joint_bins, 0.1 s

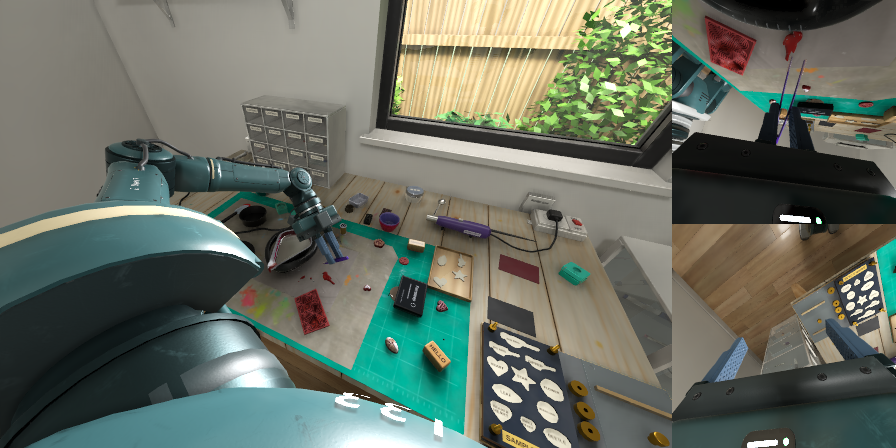R joints -6 120 21 106 123 -94 24, 366 -386 367, 0 0 -100, 0 100 0, 110. L joints 73 80 -97 89 136 -70 78, 381 352 94, -7 -71 -70, 100 -7 -2, 16. Torso joints 461. Base. Head 45 40. Camera 90 60 549, 55 54 -64, 70 -71 0

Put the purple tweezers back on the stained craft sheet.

128 128 128 128 128 128 128 255 131 131 131 131 125 124 132 35 128 128 128 128 128 128
